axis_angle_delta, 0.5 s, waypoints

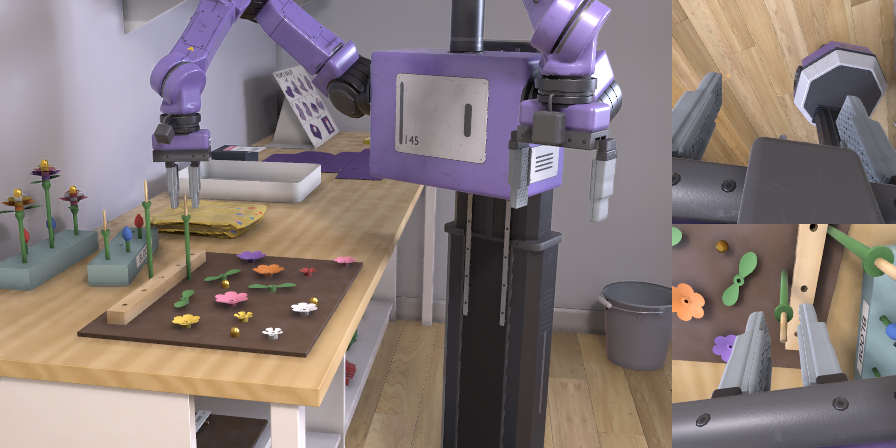R 487 -288 156, -1 0 -100, 71 -71 -1, 25. L 455 402 254, 0 0 -100, 0 -100 0, 94. Base. Camera 1353 845 484, -72 -64 -26, -67 74 0

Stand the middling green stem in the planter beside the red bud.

right position: 0.0 0.0 -0.6; rotation: -0.06 -1.00 -0.03 0.1
left position: 0.0 0.0 0.0
base: 0.0 0.0 0.0
